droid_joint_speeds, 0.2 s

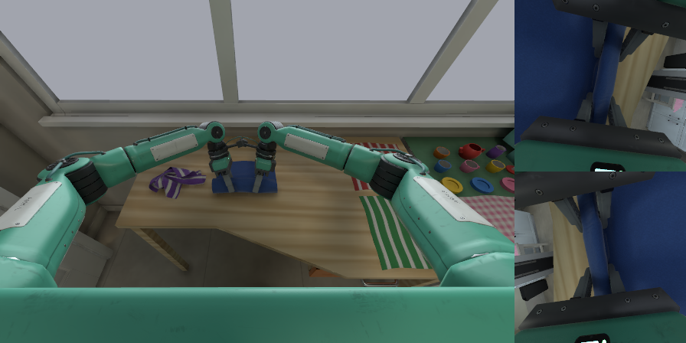R joints 63 16 -81 72 96 -88 -34, 549 5 765, -46 25 -85, 88 0 -48, 29. L joints 63 27 -81 77 100 -87 -39, 550 93 764, -47 -27 -84, -87 -1 49, 27. Torso joints 612. Base. Head 0 52. Camera 130 0 1396, 61 0 -79, 0 -100 0

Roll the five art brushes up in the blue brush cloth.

[-0.02, -0.16, 0.07, -0.43, 0.27, -0.29, -0.17, 0.76, 0.00, -0.20, 0.02, -0.44, 0.28, -0.38, -0.11, 0.78, -0.001, 0.000, 0.000, 0.00, 0.00, 0.00]
